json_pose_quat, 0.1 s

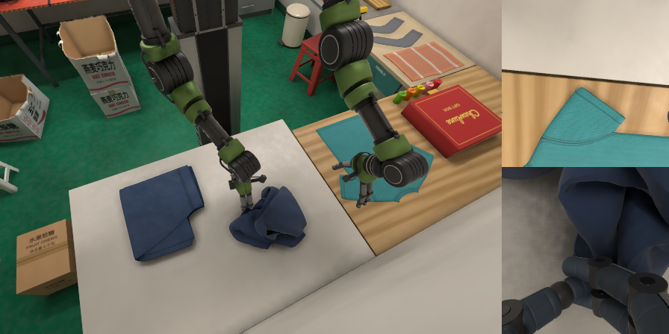R 489 -105 37, 46 -6 -88, 87 -12 47, 0, tips 0 -1 138, 12 -8 141, -12 -8 141. L 600 221 164, 0 0 -100, -100 0 0, 126, tips 0 75 145, 12 -74 147, -12 -74 147. Base. Camera 753 -257 865, -43 25 -87, 43 90 5
{"right": {"position": [0.489, -0.105, 0.037], "rotation": [0.182, 0.732, 0.636, 0.159], "gripper": 0.000, "thumb": [0.000, -0.001, 0.138], "index": [0.012, -0.008, 0.141], "middle": [-0.012, -0.008, 0.141]}, "left": {"position": [0.600, 0.221, 0.164], "rotation": [0.001, 0.707, -0.707, -0.001], "gripper": 0.126, "thumb": [0.000, 0.075, 0.145], "index": [0.012, -0.074, 0.147], "middle": [-0.012, -0.074, 0.147]}, "base": [0.000, 0.000, 0.000]}

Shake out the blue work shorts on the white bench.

{"right": {"position": [0.503, -0.108, 0.033], "gripper": 0.001, "thumb": [0.000, -0.009, 0.141], "index": [0.012, 0.006, 0.147], "middle": [-0.012, 0.006, 0.147]}}
